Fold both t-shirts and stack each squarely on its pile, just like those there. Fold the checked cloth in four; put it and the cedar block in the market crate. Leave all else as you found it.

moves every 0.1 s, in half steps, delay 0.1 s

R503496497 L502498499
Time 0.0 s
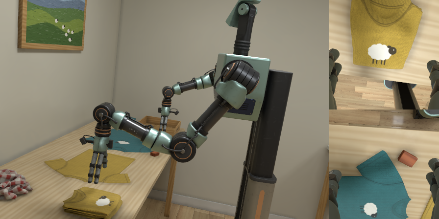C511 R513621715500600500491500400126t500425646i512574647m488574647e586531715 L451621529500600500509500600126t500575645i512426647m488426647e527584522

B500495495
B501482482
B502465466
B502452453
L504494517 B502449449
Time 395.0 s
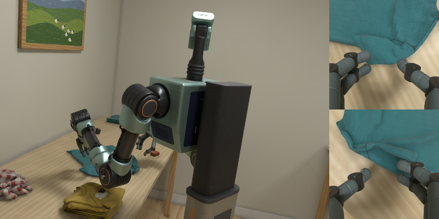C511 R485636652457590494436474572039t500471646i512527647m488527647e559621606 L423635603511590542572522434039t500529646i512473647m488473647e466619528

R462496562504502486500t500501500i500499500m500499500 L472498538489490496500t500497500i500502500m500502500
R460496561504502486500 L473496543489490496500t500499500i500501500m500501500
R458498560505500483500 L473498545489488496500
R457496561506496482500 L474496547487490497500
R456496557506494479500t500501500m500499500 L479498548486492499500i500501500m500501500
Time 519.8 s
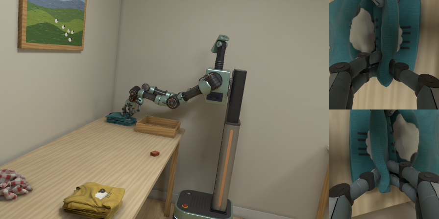C511 R449637880462588472408468522005t500489645i512511646m488512646e551594889 L443637855479588542592533478004t500511644i512490646m488489646e530590803

R514516499499500493500 L512518496498500491500
R512512498499500493500 L509512495499500493500
R506506498
hold
hold
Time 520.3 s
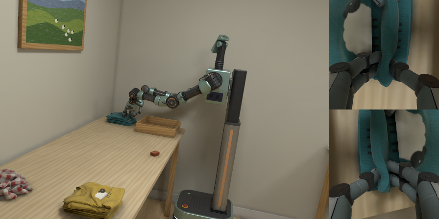C511 R451641880467590471406473523005t500489645i512510646m488512646e550593890 L445641854484590541593527477004t500511644i512490646m488489646e529589803

R503498500
hold
L504498499
R507498499499500498500 L507498499499500498500
R509498498 L510496500497500497500
R512498498499500496500 L512496498497500497500
R513496497t500509496i500493498 L512496498497500497500t500492496i500507497m500508497
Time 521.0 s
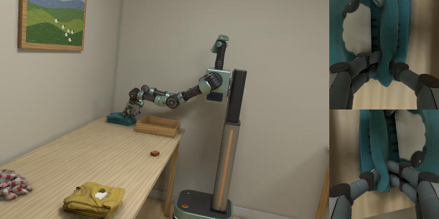C511 R452641880467590471406473523005t500489645i512510646m488512646e550594890 L446641854485590541594526477004t500511644i512490646m488489646e530589803

R510496497499500496500t500507497i500495498m500494498 L510496497499500496500t500494497i500506498m500506498
R507496497 L509494498t500494498i500505499
R506496498t500504498i500497499m500496499 L507496497500500497500t500496499i500503499m500504499
R507496499500500497500t500498499i500503500m500501500 L509496498t500502500i500497500m500498500
R507496499t500494501i500507501m500505501 L506496498497500497500t500506500i500493500m500495500
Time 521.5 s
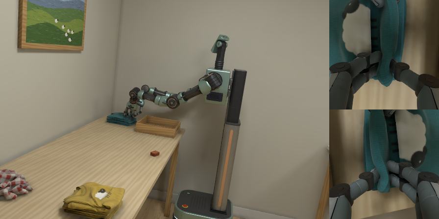C511 R453641879470591470406476523006t500488645i512510646m488512646e551594890 L447641854487591540594523477006t500512645i512490646m488489646e530590803

R507494499499500496500 L507496499t500505500
R506496498t500492500i500508500m500508500 L506494498499500498500t500508500i500492500m500492500
R506496498t500495500i500505500m500507500 L509494498500500497500m500495500
R510496497499500498500i500503500m500503500 L510496497t500503500i500497500
R517496496497498497500 L517496496500500497500
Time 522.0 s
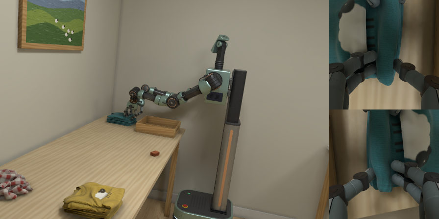C511 R455640879472591470405479523024t500479645i512519646m488520647e550594890 L449640854489591539595521477024t500521645i512481646m488480646e530589803

R525496495498498494500 L525496495501500494500
R529494494497500493500 L529494494501500492500t500497499i500502499m500503499
R528488493497500493500 L526490494501500492500t500493498i500505499m500506499
R522484495496500495500 L521486494499500493500t500501501i500499501m500499501
R513476497 L512474493500500497500t500503501i500498501m500497501
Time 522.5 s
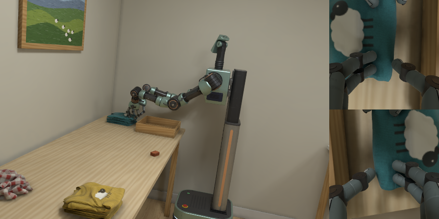C511 R461639878477592467404484523025t500478646i512520646m488520647e553597889 L454639852495592539596515477018t500518644i512482645m488483646e533593803

R507466502500500503500i500501500m500501500 L506466495503500503500i500497501
R504458505502500509500 L503460495502500509500
R504456505504500512500t500499500i500501500 L503458495502500512500t500501500i500498500m500499500
R502460506503500513500 L501458494503500513500
R499464506503500513500t500499500i500501500 L496462495503500513500t500501500m500499500
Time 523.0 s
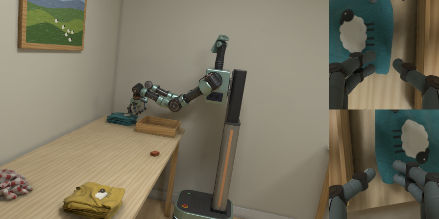C511 R461631878473591468405480523026t500478646i512521646m488521647e554598888 L455631851491591540595520477026t500522645i512479647m488479647e535595803

R494468508504500512500 L492468496502500512500
R489466509503500510500t500499500i500501500m500501500 L485468497502502512500t500501500m500499500
R486468511502500512500 L481468495502500512500
R482468512502500512500i500501500 L478468495503500510500t500501500i500499500
R479470515503500510500 L476470496503500510500
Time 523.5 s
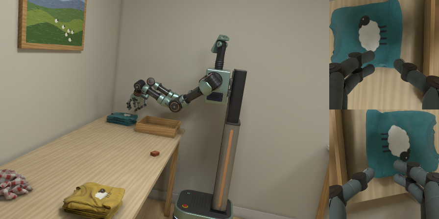C511 R458622881463588470408468523028t500477646i512522646m488522647e554598888 L451622850480588542592531478028t500523645i512478647m488478647e535595803

R477472516503500510500 L472472497503500510500
R479478515502500509500 L472476497503500510500
R479480512502500509500t500499500m500501500 L476480496502500509500m500499500
R485484510501500507500 L483484498501500507500
R491488505501500504500 L489488499501500504500
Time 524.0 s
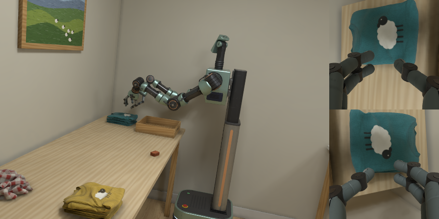C511 R453616885456585472410461522029t500477646i512523647m488522647e552596891 L444616849474586545590539478029t500524645i512477647m488478647e532593802

R497492503
hold
hold
R511502501500500497500 L509500492497500500500
R521506501501502494500i500501500 L517504483490500498500t500501500i500499500m500499500
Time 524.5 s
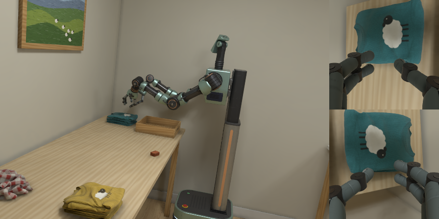C511 R451615885455585473411460522030t500476646i512523647m488523647e551595891 L442615849472585545589540478030t500524645i512477647m488477647e531592801

R535510502502506490500 L527510470483500495500
R544514500503508485500t500499500i500501500m500501500 L534512462478500492500t500501500i500499500
R550516501503508482500 L539516456477500490500
R550516501502508483500i500501500 L539516456477500490500t500501500i500499500
R551518502503508482500 L539518456475500492500
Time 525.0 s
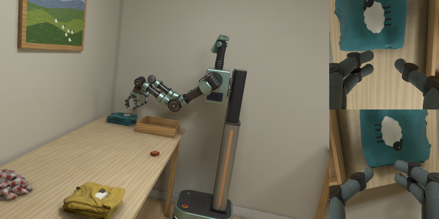C511 R462619886464590477408471527032t500475646i512524647m488524647e555599889 L451619839478593528591530472032t500525645i512476647m488476647e534595802

R551518502503508482500t500499500i500501500m500501500 L540516457474500490500t500501500i500499500m500499500
R551518502503508482500 L540518457474498490500
R548516502505508483500 L537516460475500492500
R538512503503506487500 L530512468481500492500
R527508501502504490500 L521508475487500493500
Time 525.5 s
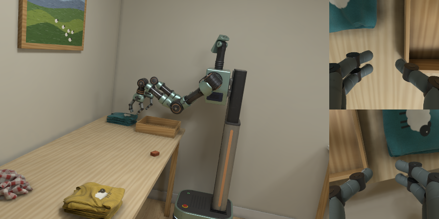C511 R474624887476595481407483532033t500474646i512525647m488525647e559603886 L460624828485598508593517467033t500526645i512475647m488475647e539599804

R516504500 L511504486
R507500499500500497500 L506500495497500500500
R503498500
hold
hold
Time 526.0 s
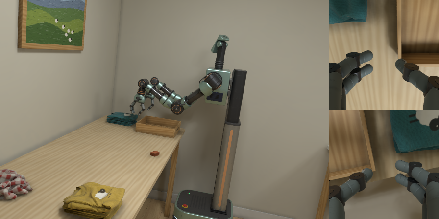C511 R476625887479596482407486533033t500474646i512525647m488525647e560603886 L461625826486599505593515467033t500526645i512475647m488475647e539599804

L500498500
B500501500
B499503500
B498506499
B497510499
B497514498
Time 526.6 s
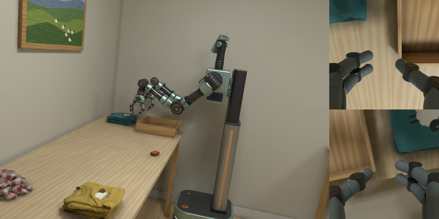C511 R476625886479596482407486533033t500474646i512525647m488525647e560603884 L461625825486599505593515466033t500526645i512475647m488475647e539599802

B496518498
B495521498
B494524498
B493527498
B492531497
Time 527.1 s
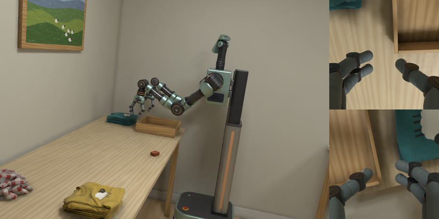C511 R477625876479596482407486534033t500474646i512525647m488525647e561603873 L461625816486599505593515466033t500526645i512475647m488475647e540599791

B492534497
B491537496
B490541496
B489543496
B489546496
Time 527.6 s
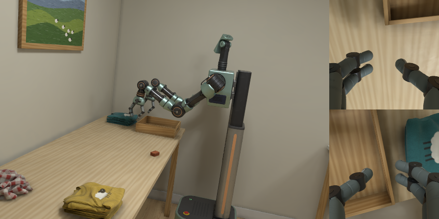C511 R478625861478596482407486535033t500474646i512525647m488525647e562603858 L462625800486599505592515465033t500526645i512475647m488475647e540599776

B488548495
B488552495
B487556495
B486557495
B485559494
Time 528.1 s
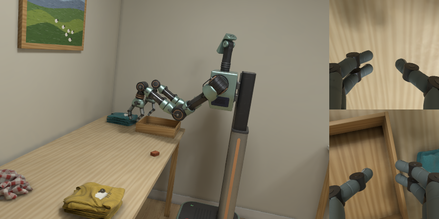C511 R480625834478596483408486536033t500474646i512525647m488525647e563603826 L462625773486599506592515463033t500526645i512475647m488475647e540599745

B485561494
B485563494
B484565494
B484567493
B483570493
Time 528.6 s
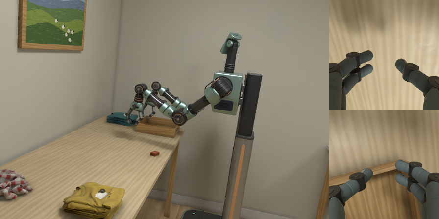C511 R481625803478596483409486538033t500474646i512525647m488525647e564603793 L462625743487599506591515461033t500526645i512475647m488475647e539599712

B483571493
B482573493
B482574493
B482575493
B482576493
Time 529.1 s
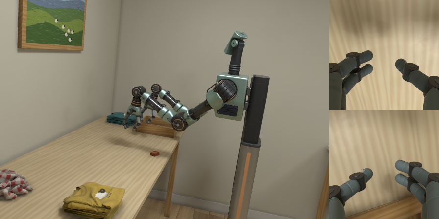C511 R481625768477596484410486541033t500474646i512525647m488525647e564603756 L461625709487599506590515459033t500526645i512475647m488475647e537599676

B481577493
B481577493
B481578492
B481578492
B481578492
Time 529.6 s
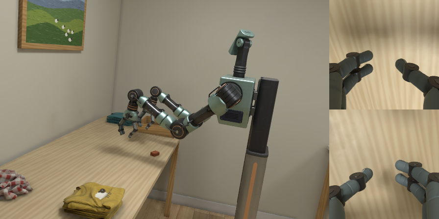C511 R481625730477596484411486543033t500474646i512525647m488525647e564603716 L459625672487599507589515456033t500526645i512475647m488475647e534599636

B482577493
B482578493
B481579493
B481578492
B481578492
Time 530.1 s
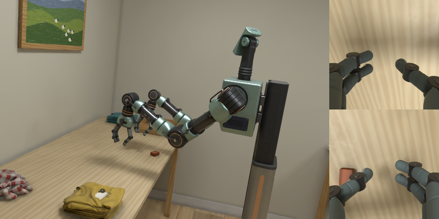C511 R479625693476596485412486546033t500474646i512525647m488525647e562603676 L456625635487599507588515454033t500526645i512475647m488475647e530599597

B481576493
B482574493
B482574493
B483573493
B483571493
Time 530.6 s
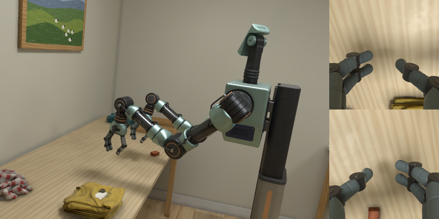C511 R477625660476596486413486548033t500474646i512525647m488525647e559603645 L453625602487599507586515452033t500526645i512475647m488475647e526599567

B483569493
B483567494
B484567494
B485563494
B485561494
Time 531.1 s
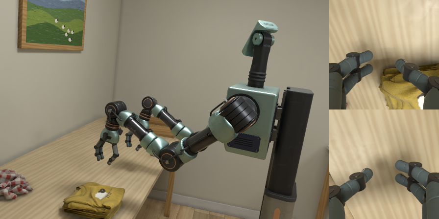C511 R474625623476596486415485550033t500474646i512525647m488525647e555603603 L448625566487599508585515450033t500526645i512475647m488475647e520599526

B485559494
B486556494
B487554495
B488552495
B488550495
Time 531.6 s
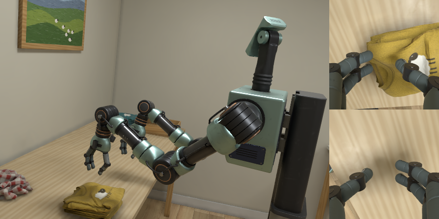C511 R471625595475596487416485552033t500474646i512525647m488525647e552603574 L444625539488599508584515448033t500526645i512475647m488475647e515599498

B488547496
B489544496
B490539496
B491537496
B492534497
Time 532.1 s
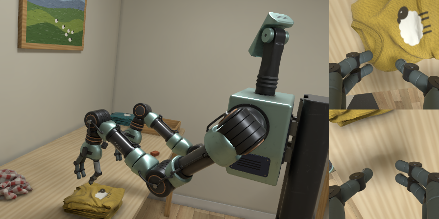C511 R468625576475596487416485553033t500474646i512525647m488525647e549603556 L440625520488599508583515447033t500526645i512475647m488475647e511599481

B493531497
B493528498
B494525498
B495521498
B496517498
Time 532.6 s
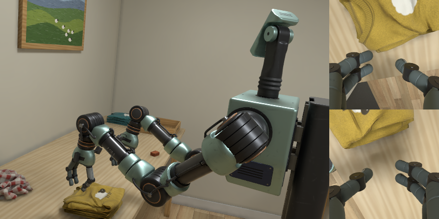C511 R466625560475596487417485554033t500474646i512525647m488525647e547603539 L437625505488599508583515446033t500526645i512475647m488475647e508599464

B496513499
B497510499
B498507499
hold
L503498500
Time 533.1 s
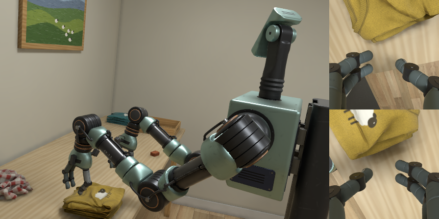C511 R465625555475596488417485554033t500474646i512525647m488525647e546603534 L436625499488599508583515446033t500526645i512475647m488475647e507599459

hold
hold
hold
hold
B500501499
